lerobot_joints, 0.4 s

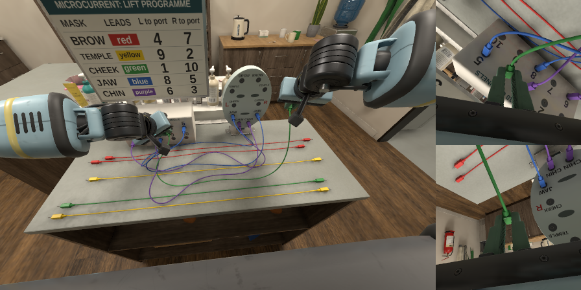R joints 140 50 -111 117 -113 80 -93, 553 -276 229, 61 -21 -77, 33 95 -1, 11. L joints 119 41 -105 113 50 -58 110, 580 137 130, 67 -18 -72, -22 88 -42, 11. Torso joints 455. Base. Camera 164 -8 485, 68 -7 -73, -10 -100 0
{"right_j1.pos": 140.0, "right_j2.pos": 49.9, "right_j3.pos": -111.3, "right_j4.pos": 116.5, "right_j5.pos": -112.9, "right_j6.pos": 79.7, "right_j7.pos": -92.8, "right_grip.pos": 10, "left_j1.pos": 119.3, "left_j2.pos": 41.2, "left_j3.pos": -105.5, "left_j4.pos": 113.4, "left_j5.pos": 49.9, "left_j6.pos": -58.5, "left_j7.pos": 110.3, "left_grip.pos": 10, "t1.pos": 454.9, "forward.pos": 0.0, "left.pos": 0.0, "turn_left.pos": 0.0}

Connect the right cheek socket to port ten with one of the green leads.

{"right_j1.pos": 138.1, "right_j2.pos": 45.1, "right_j3.pos": -110.9, "right_j4.pos": 108.7, "right_j5.pos": -110.7, "right_j6.pos": 67.7, "right_j7.pos": -107.0, "right_grip.pos": 0, "left_j1.pos": 114.2, "left_j2.pos": 42.0, "left_j3.pos": -106.4, "left_j4.pos": 109.7, "left_j5.pos": 45.0, "left_j6.pos": -43.6, "left_j7.pos": 102.6, "left_grip.pos": 0, "t1.pos": 453.4, "forward.pos": -0.1, "left.pos": 0.0, "turn_left.pos": 0.0}
